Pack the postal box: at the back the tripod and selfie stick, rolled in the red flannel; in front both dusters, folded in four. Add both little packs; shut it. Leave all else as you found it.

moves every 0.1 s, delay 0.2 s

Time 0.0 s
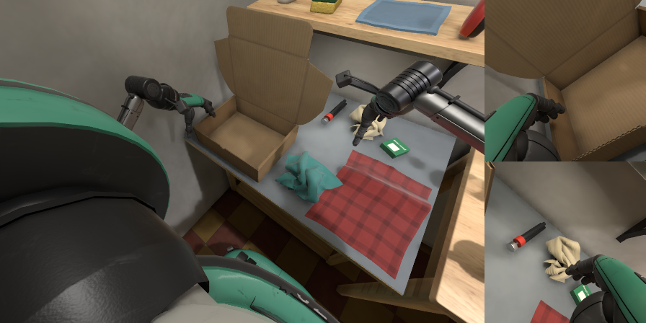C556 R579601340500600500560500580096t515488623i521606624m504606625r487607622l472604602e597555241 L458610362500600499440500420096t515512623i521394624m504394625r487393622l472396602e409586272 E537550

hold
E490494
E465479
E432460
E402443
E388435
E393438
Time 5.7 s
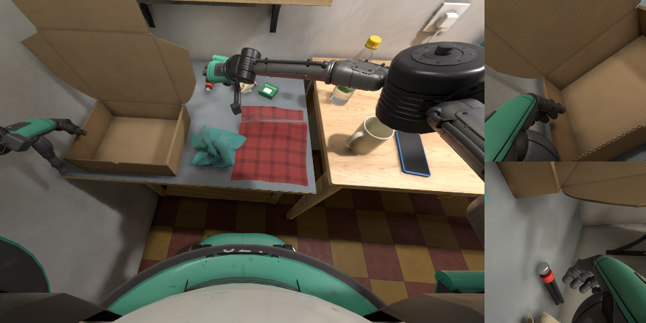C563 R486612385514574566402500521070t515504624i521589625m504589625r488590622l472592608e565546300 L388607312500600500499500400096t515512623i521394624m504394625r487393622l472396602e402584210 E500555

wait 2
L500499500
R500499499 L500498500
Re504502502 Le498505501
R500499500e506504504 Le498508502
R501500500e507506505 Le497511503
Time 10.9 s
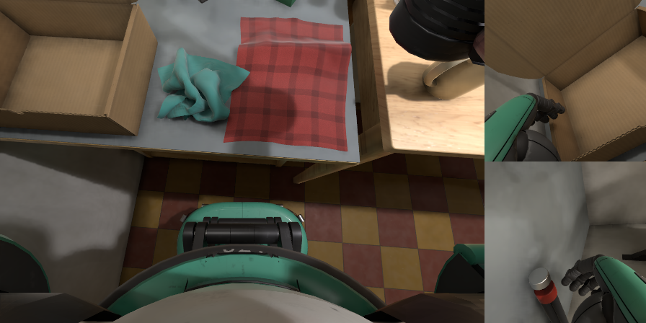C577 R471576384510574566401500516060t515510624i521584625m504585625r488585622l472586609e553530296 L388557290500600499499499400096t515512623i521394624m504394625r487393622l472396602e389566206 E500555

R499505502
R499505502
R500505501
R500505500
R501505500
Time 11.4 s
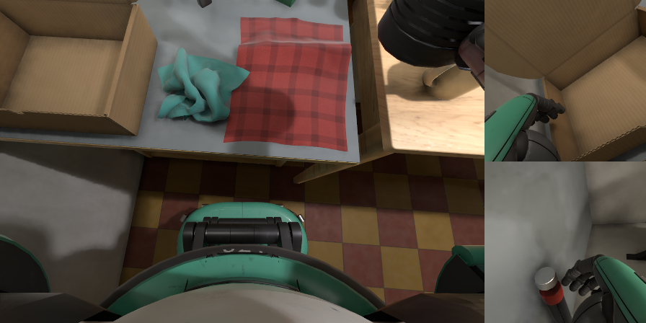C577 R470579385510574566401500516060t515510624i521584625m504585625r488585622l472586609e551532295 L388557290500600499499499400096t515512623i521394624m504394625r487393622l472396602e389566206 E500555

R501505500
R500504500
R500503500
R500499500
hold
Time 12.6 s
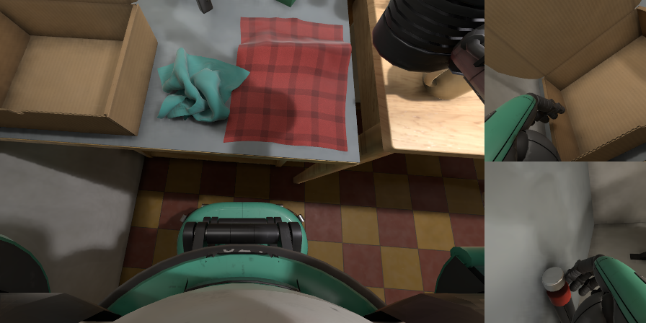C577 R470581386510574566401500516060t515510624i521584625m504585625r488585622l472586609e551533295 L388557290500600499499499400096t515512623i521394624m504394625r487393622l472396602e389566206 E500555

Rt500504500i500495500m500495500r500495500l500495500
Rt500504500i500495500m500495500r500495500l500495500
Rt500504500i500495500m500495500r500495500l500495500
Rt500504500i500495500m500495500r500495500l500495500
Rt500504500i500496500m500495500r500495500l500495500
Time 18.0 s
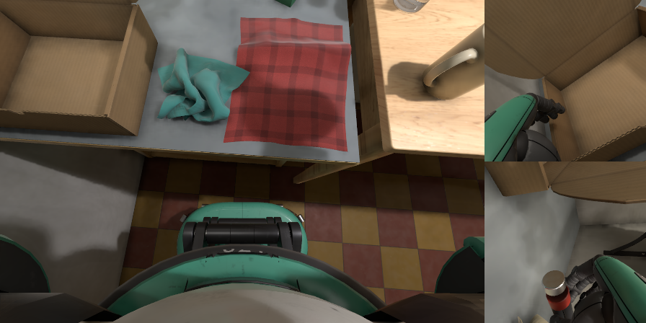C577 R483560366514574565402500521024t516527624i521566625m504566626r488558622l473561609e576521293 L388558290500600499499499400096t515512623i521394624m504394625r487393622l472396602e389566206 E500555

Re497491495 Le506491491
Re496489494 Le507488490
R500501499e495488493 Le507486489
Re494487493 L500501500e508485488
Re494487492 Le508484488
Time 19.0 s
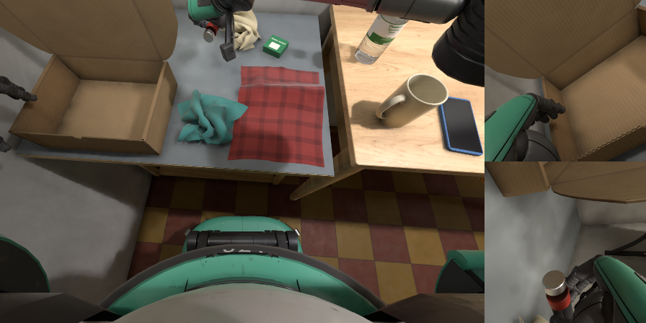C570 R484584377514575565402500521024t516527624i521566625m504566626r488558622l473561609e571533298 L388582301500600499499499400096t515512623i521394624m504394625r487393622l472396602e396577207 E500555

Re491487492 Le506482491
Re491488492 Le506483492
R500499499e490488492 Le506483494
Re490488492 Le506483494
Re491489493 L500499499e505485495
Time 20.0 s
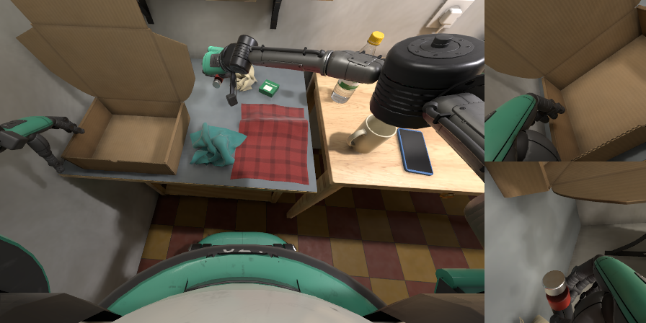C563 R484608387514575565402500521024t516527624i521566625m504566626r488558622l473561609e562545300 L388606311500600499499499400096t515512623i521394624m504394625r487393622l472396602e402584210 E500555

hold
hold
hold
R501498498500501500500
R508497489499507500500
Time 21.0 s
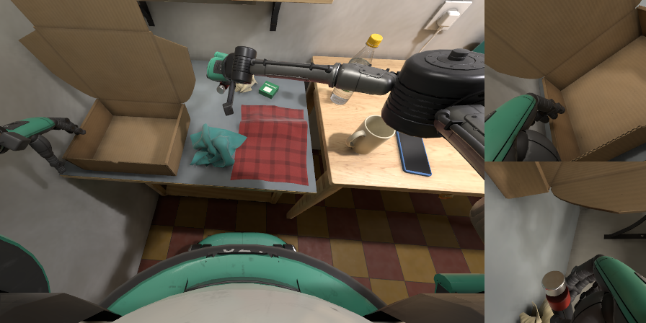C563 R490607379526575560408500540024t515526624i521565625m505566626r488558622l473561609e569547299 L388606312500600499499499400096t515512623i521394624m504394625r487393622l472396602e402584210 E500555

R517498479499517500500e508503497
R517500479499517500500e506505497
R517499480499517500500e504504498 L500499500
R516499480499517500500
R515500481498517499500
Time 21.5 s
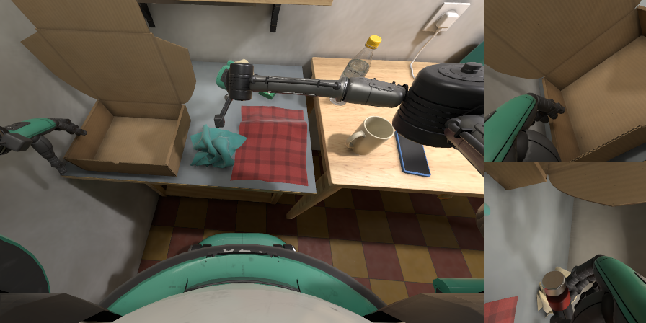C563 R500607368542576549425499566024t515526624i521565625m505566626r488558622l473561609e575551297 L388607312500600500499500400096t515512623i521394624m504394625r487393622l472396602e402584210 E500555

R515500482497517499500
R515502482497516500500
R516502483497516500500
R516503484497516500500
R516504483496516500500
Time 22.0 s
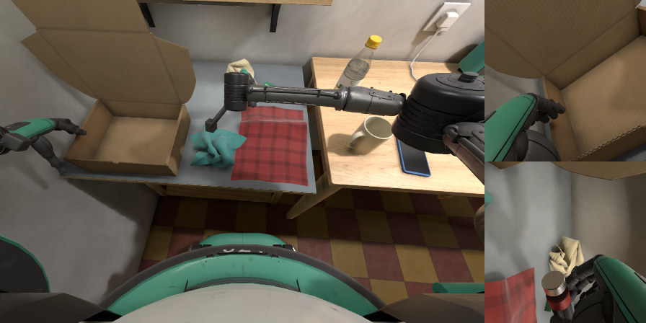C563 R509608357554578531448501585024t515526624i521565625m505566626r488558622l473561609e576553295 L388607312500600499499499400096t515512623i521394624m504394625r487393622l472396602e402584210 E500555

R515506483496516499500e498503499
R514506485497516499500
R513506485497516500500
R513508485497515500500
R512508485497515500500
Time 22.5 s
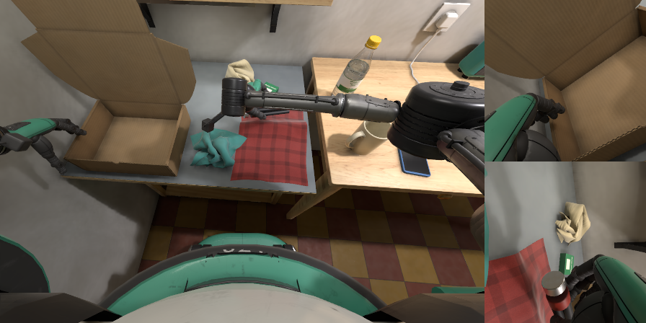C563 R517611348559580510475506597024t515526624i521565625m505566626r488558622l473561609e576556294 L388607312500600500499500400096t515512623i521394624m504394625r487393622l472396602e402584210 E500555

R510511485497516500500
R508517486496516501500
R507523488496514502500
R505516493497508501500
R502505497t501521494
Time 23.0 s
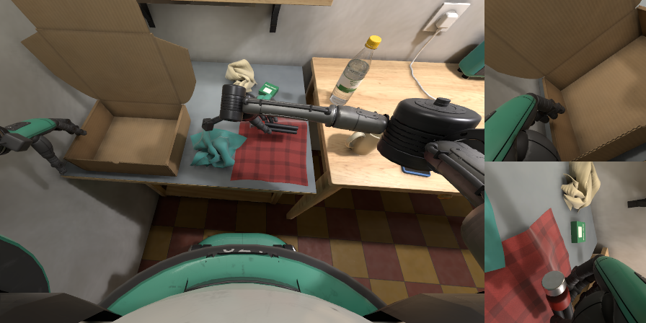C563 R523618339558581488503512599024t515526624i521565625m505566626r488558622l473561609e574561292 L388607312500600500499500400096t515512623i521394624m504394625r487393622l472396602e402584210 E500555

hold
hold
hold
R500502500501500499500
R500504500501500498500
R500505500501499498500
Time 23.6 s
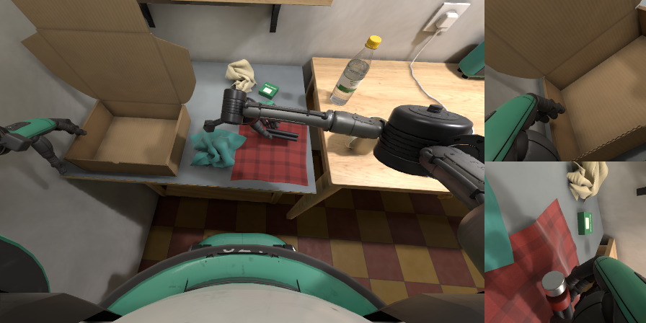C563 R523621338557581484508514599024t515526624i521565625m505566626r488558622l473561609e573564291 L388607312500600500499500400096t515512623i521394624m504394625r487393622l472396602e402584210 E500555

R500505500501499498500
R500505499501499498500
R500505499501499498500
R501505500502499498500
R501506500502499498500e498499501
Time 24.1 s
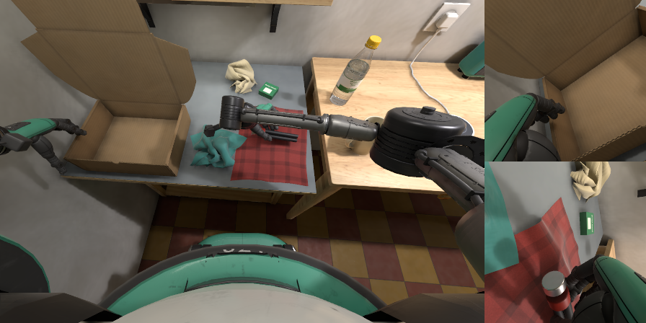C563 R524624338560579486507512599024t515526624i521565625m505566626r488558622l473561609e572565291 L388607312500600500499500400096t515512623i521394624m504394625r487393622l472396602e402584210 E500555

R500506499502498497500
R500505500501498497500
R500505500501499498500
R499505500
R499505499
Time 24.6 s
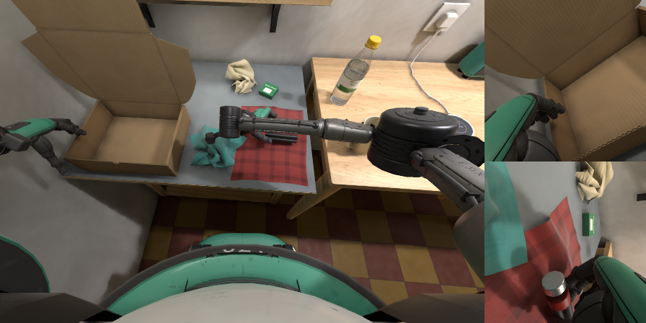C563 R524627338564577490505509599024t515526624i521565625m505566626r488558622l473561609e571565291 L388607312500600500499500400096t515512623i521394624m504394625r487393622l472396602e402584210 E500555

R500504499
R501504500
R501503500
R500503500t502523493m500491497l500499500
hold
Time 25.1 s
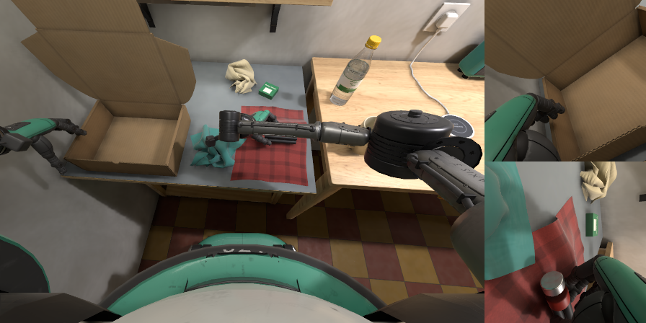C563 R524630338564576490505508600024t515526624i521565625m505565626r488558622l473561609e570566291 L388607312500600500499500400096t515512623i521394624m504394625r487393622l472396602e402584210 E500555

hold
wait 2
R500500500t501521494i500489497m500492497r500501500l500501500
Rt500511498i500496499m500498499r500507500l499507501
Rt500498500i500505500m500506499r500509500l499512500
Rt499493500i500509500m500508499r500513500l500511500
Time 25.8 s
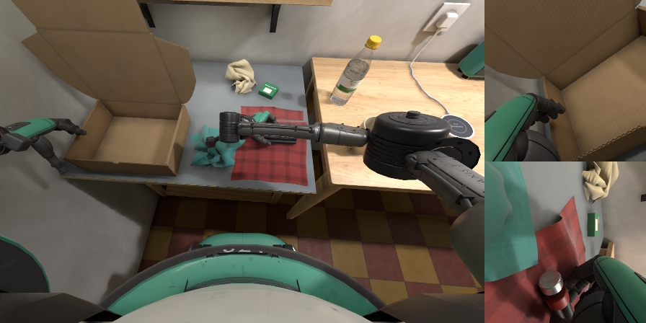C563 R524630338564576491505508600024t516526624i521565625m504565626r488558622l473560609e569567290 L388607312500600500499500400096t515512623i521394624m504394625r487393622l472396602e402584210 E500555

Rt499493500i500509500m500509499r500510500l501509500
Rt499493500i500508500m500505500r500508500l501507500
Rt500498500i500507500
hold
Rm500499500
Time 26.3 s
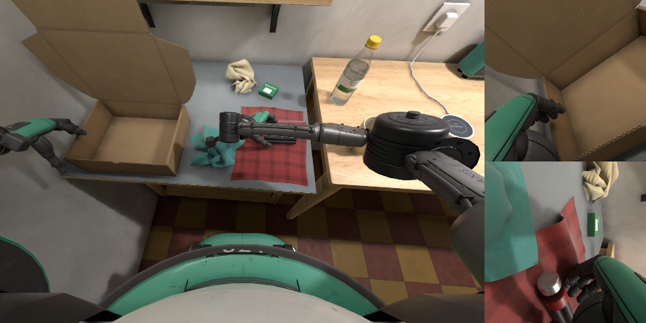C563 R524630338564576491505508600039t515519624i521573625m504575625r488573622l473574610e569567291 L388607312500600500499500400096t515512623i521394624m504394625r487393622l472396602e402584210 E500555

hold
Ri501502501
hold
Ri501501501
hold
R499496500500500501500
R496487500501501503500i501501500
R495479501502501504500i500499500
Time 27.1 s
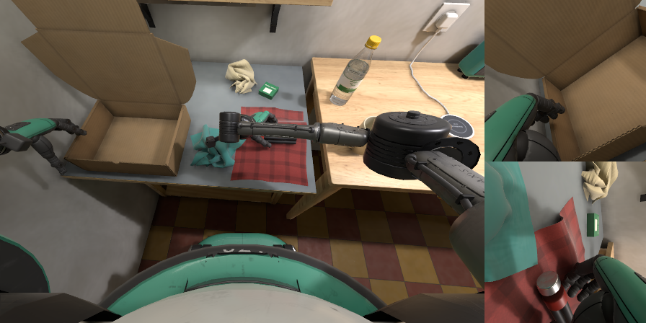C563 R524630338564576491505508600041t515519624i521576626m504574625r488575622l473577610e569567291 L388607312500600500499500400096t515512623i521394624m504394625r487393622l472396602e402584210 E500555

R496478502502501505500
R499481505502501506500i499498500
R503484510502501510500
R507486517503501513500e521491499
R511487524503502514500
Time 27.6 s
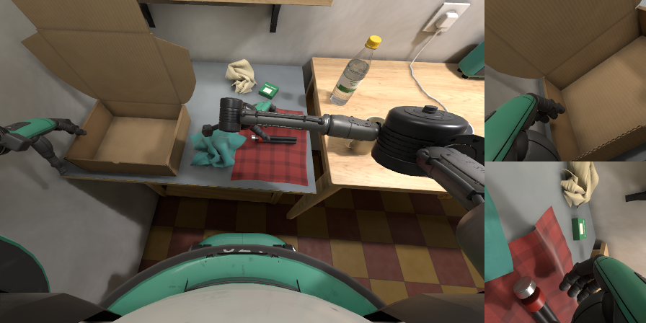C563 R522621340556582493506505600040t515519624i521575626m504574625r488575622l473577610e573564291 L388607312500600500499500400096t515512623i521394624m504394625r487393622l472396602e402584210 E500555

R513488529503502514500
R513491529504501513500
R512495527504501514500
R511500525504500514500
R510503523505500514500
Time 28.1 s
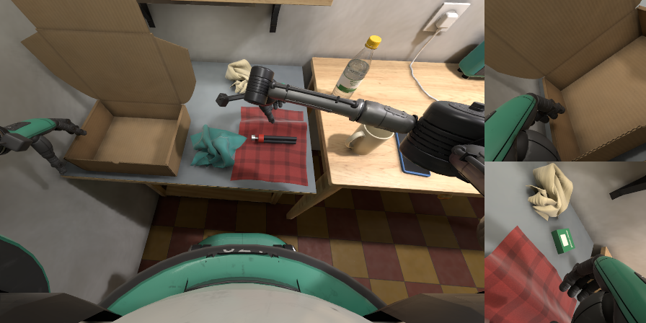C563 R527616354533594497507501600040t515519624i521574626m504574625r488575622l473577610e583561290 L388607312500600500499500400096t515512623i521394624m504394625r487393622l472396602e402584210 E500555

R509506521506499514500
R509510521506499514500e513502491
R508514520505500514500
R506513515504500511500
R503507507503500506500
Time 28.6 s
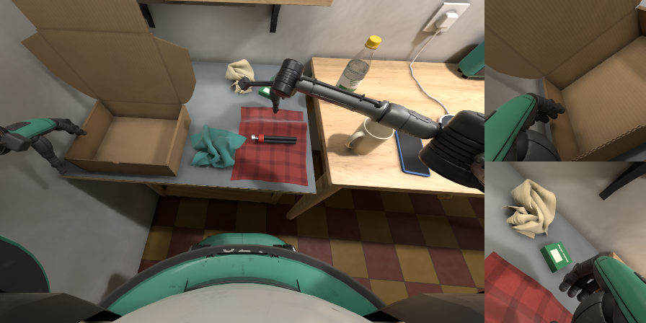C563 R531619366508600505507494600040t515519624i521574626m504574625r488575622l473577610e591562285 L388607312500600500499500400096t515512623i521394624m504394625r487393622l472396602e402584210 E500555

hold
R500500500
hold
R500501500t500505500i500494499m500496500r500495500l500497500
R500503500499500500500l500491500
R499505501i500494500m500496500r500495500
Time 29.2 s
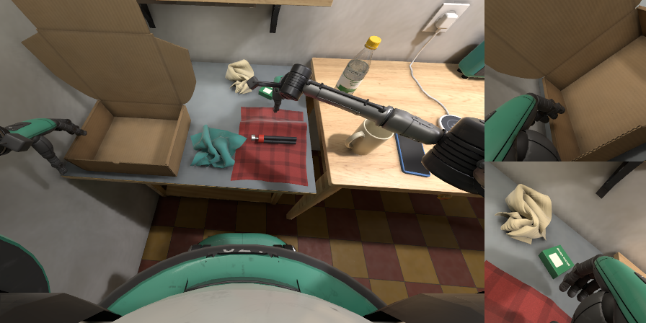C563 R532622369500600509508491599040t515519624i521574626m504574625r488575622l473577610e593563283 L388607312500600500499500400096t515512623i521394624m504394625r487393622l472396602e402584210 E500555

R499505501499500500500t500504500i500496500m500496500r500495500l500496500
R499505500498500500500t500504500i500496500m500496500r500496500l500498500
R500505500t500504500m500496500
R500506501499500500500t500503499m499500500
R500506501499499500500t501510498i500495499m500498500
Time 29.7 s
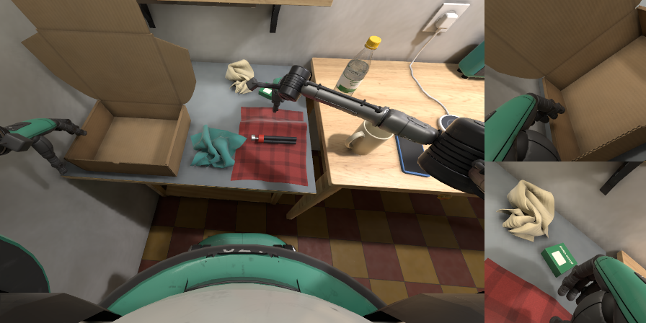C563 R531624370500600506508494599027t515525624i521567625m504568625r488567622l473569610e591564284 L388607312500600500499500400096t515512623i521394624m504394625r487393622l472396602e402584210 E500555

R499505501498499500500t500503499i500499500m500499500
R499505501498500500500t500507498i500497499m500497499
R499505501t499495501i500503501m500500501
R500506500498500500500m500500501
R501506500m500501501
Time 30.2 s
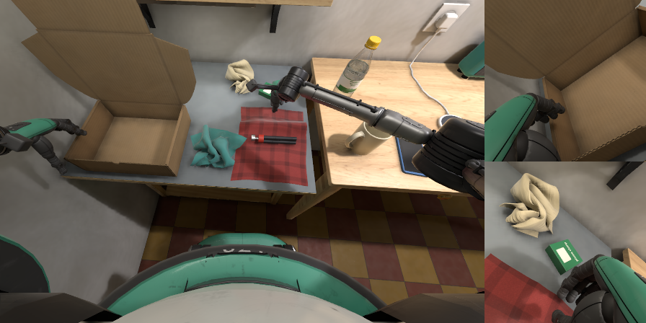C563 R531627370500600503507497600016t516533623i521563625m504565625r488566622l473568610e590564284 L388607312500600500499500400096t515512623i521394624m504394625r487393622l472396602e402584210 E500555

R500505500t500498501
R500505500
R500505500
R500505500
R500504499
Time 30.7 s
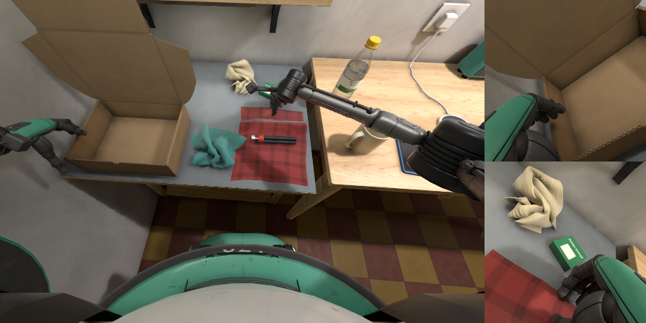C563 R531630370500600502507498600022t515528624i521565625m504566626r488566622l473568610e588565284 L388607312500600500499500400096t515512623i521394624m504394625r487393622l472396602e402584210 E500555

R500503499
R500500500
hold
hold
hold
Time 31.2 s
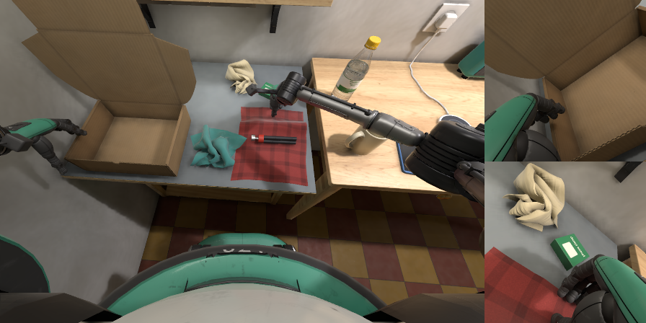C563 R531632370500600502507498600022t515529624i521565625m504566626r488566622l473568610e588566284 L388607312500600500499500400096t515512623i521394624m504394625r487393622l472396602e402584210 E500555

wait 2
Rt501504500i500496500m500495500r500496500l500496500
Rt500505500i500495500m500494500r500495500l500495500
R500501499i500494500r500495500l500494500
Rt500506500i500494500m500494500r500495500l500494500
Rt500506500i500494500m500494500r500495500l500494500
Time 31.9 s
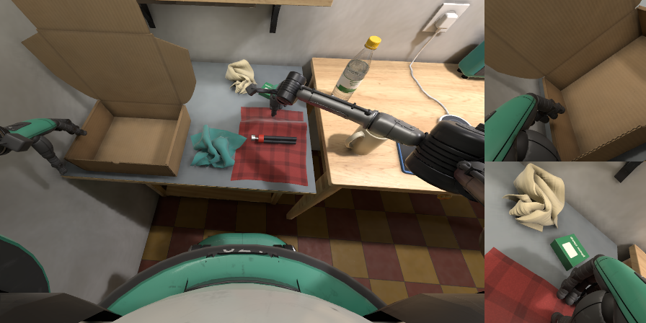C563 R531632370500600502507498600015t515531625i521561626m504561626r488563622l473564610e588566284 L388607312500600500499500400096t515512623i521394624m504394625r487393622l472396602e402584210 E500555

Rt500506500i500494500m500494500r500495500l500494500
R501502501t500508499i500494499m500494499r500494500l500494499
Rt501509499i500494499m500494499r500494500l500494499
Rt501504499i500494500m500494500r500494500l500494500
Rm500495500r500494500l500495500
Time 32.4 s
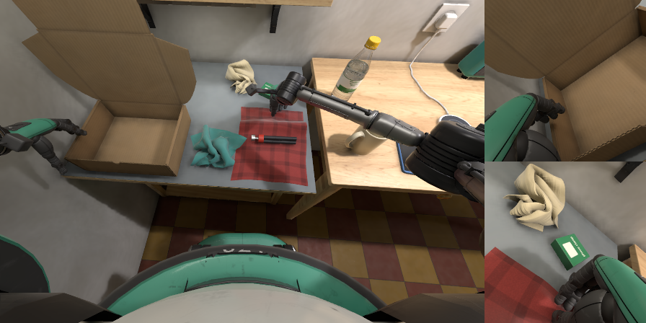C563 R531632370500600501507499600004t514534626i521553625m504553625r488555622l472555609e588566284 L388607312500600500499500400096t515512623i521394624m504394625r487393622l472396602e402584211 E500555

R501501501t501506498i500496499m500498499r500495500
Rt501519495i500495498m500497498
Rt502528489i499491495m501495496
R500502500t503534485i499487494m501493496
R500502500t504531486m501492496
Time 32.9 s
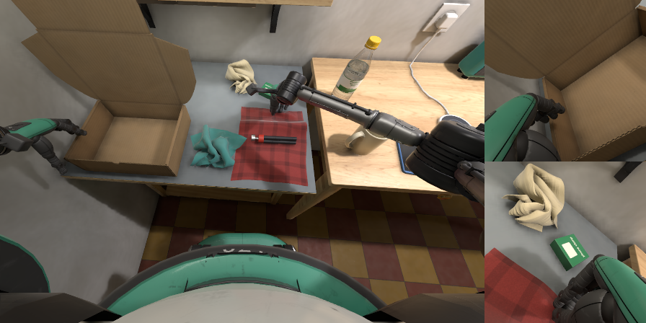C563 R531631370500600502507498600000t515536625i521548625m504549625r488547622l472549609e588566284 L388607312500600500499500400096t515512623i521394624m504394625r487393622l472396602e402584210 E500555

Ri500488494
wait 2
Rt507530486
R500499500
R500495499501500500500
R500492499502500500500
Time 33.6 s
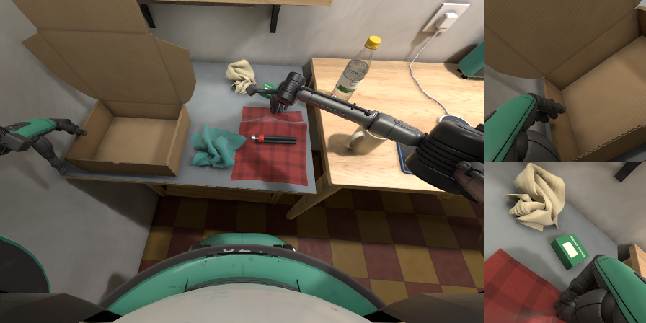C563 R531632370500600502507498600000t511541624i519546624m504548625r488547622l472549609e588566284 L388607312500600500499500400096t515512623i521394624m504394625r487393622l472396602e402584210 E500555

R500491498503500500500
R500490498503500500500
R500490498502500500500
R500490498502500500500
R500491499502500499500t505511497i502499499m500500499r500504500l500504500
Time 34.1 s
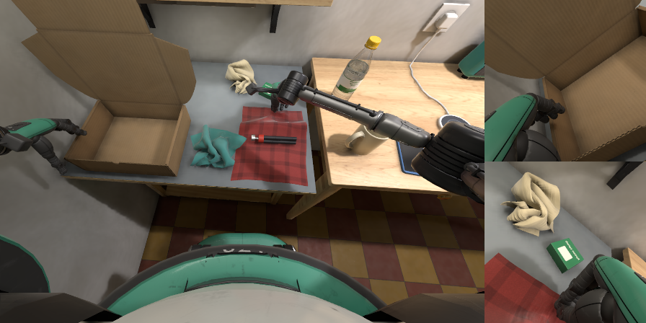C563 R531628369500600506507494600000t511541624i519547624m504548625r488547622l472549609e590565283 L388607312500600500499500400096t515512623i521394624m504394625r487393622l472396602e402584210 E500555

R500492499502500500500
Rt504510497i501498499
Rt503510496i500495498m500498499
Rt502504498i500498499m500499499
Rt501502499
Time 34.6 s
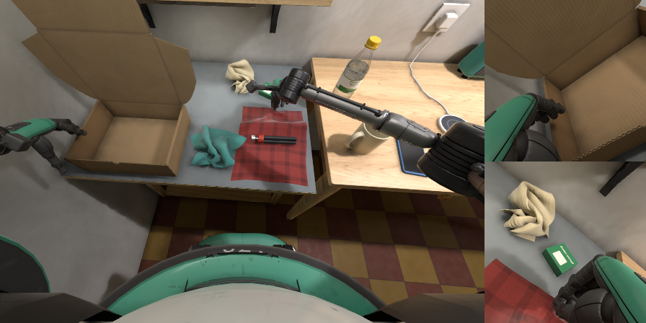C563 R531624369500600509507491599000t513543624i521551625m504551625r488551622l472553609e592565282 L388607312500600500499500400096t515512623i521394624m504394625r487393622l472396602e402584210 E500555

Rt501503499
Ri500498500
R499500499499501500500t501500500i500502501m500502501r500503500l500504501
R497500498498501500500t501488501i501510501m500511501r500511500l499510501
R495500498497501500500t501480500i502522500m499522500r500521500l499518501
R495501499496501500500t501477500i500520500m501517500r500518500l500517500
R496501499496500500500i499515499m501512499r500510499
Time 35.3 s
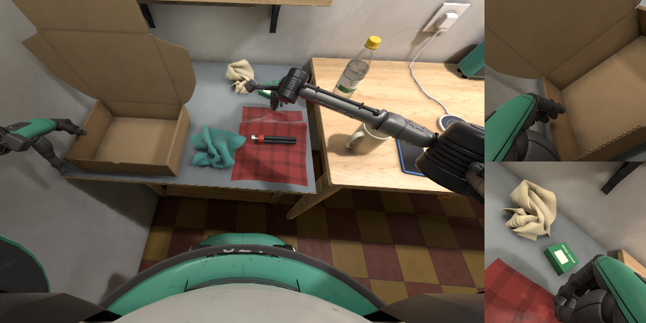C563 R530624368500600506508494599004t514537624i522556626m504556626r488557622l471559610e591565283 L388607312500600500499500400096t515512623i521394624m504394625r487393622l472396602e402584210 E500555

R497502499496500500500t500492500i499507499m501507500r500507500l501509499
R498502499497501500500t500498500i499503499r500505500
R498502498
R498502499
R499503499
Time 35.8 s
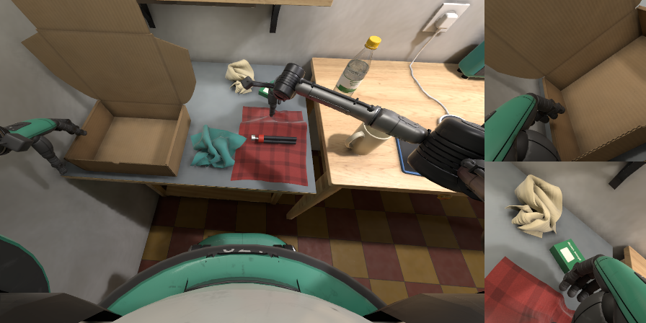C563 R528625368500600500510500600042t515518624i521575625m504575625r488575622l472577609e589565284 L388607312500600500499500400096t515512623i521394624m504394625r487393622l472396602e402584210 E500555

R499503499
R499504499
hold
hold
hold
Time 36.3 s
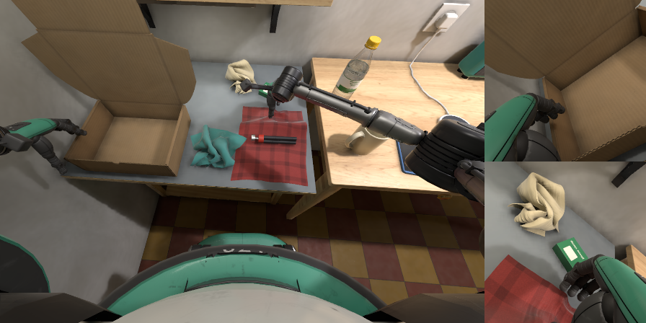C563 R528627367500600500510500600042t515518624i521575625m504575625r488576622l472578609e588566284 L388607312500600500499500400096t515512623i521394624m504394625r487393622l472396602e402584210 E500555

R500500500
R500502500
R500505499
R500506499
R500505499
R500504500
R500504500
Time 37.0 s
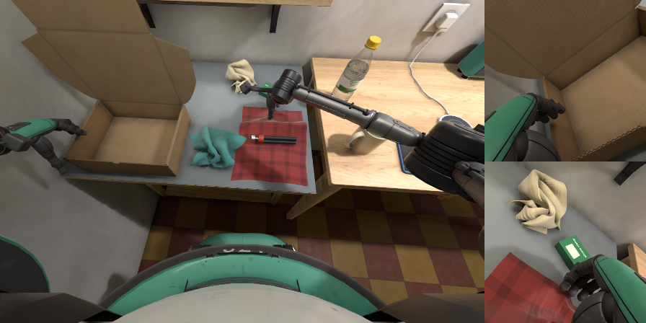C563 R528629367500600500510500600042t515518624i521575625m504575625r488576622l472578609e587566284 L388607312500600500499500400096t515512623i521394624m504394625r487393622l472396602e402584210 E500555

R500504500
R500504500
R500504500
R500504500
R500503499
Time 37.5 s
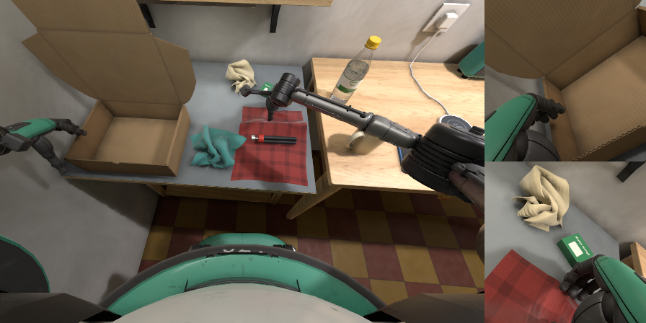C563 R528631367500600500510500600042t515518624i521575625m504575625r488576622l472578609e587567284 L388607312500600500499500400096t515512623i521394624m504394625r487393622l472396602e402584210 E500555

R500500500
R500500500
R500500500
hold
hold
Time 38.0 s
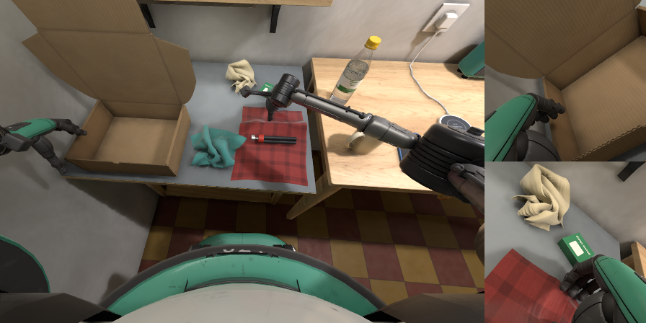C563 R527632367500600500510500600042t515518624i521575625m504575625r488576622l472578609e586567284 L388607312500600500499500400096t515512623i521394624m504394625r487393622l472396602e402584210 E500555

hold
Rt500503500m500499500r500498500l500498500
Rt500506500i500496500m500495500r500495500l500495500
R500501499r500495500
R500502499t500505500m500495500r500495500l501495500
Rt500504500i500496500m500495500r500495500l501495500
Rt501505500m500495500r500495500l500495500
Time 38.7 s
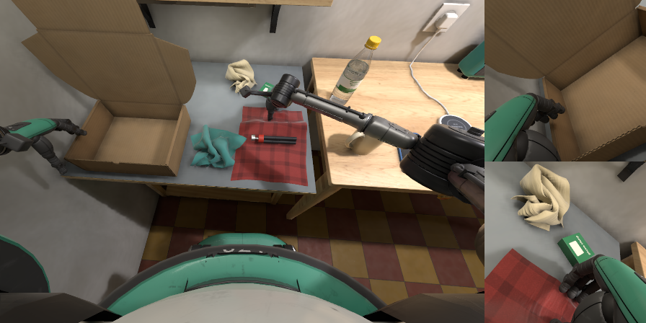C563 R527632367500600500510500600035t514522624i521572625m504572625r488571622l472573609e587567284 L388607312500600500499500400096t515512623i521394624m504394625r487393622l472396602e402584210 E500555

Ri500496501m500495500r500494500l500495500
Rt501506500i500496501m500495500r500494500l500495500
Rt501506500i500496500m500495500r500494500l500495500
Rt500506500i500493500m500495500r500494500l500495500
Rt500506500i500493500m500495500r500494500l500495500
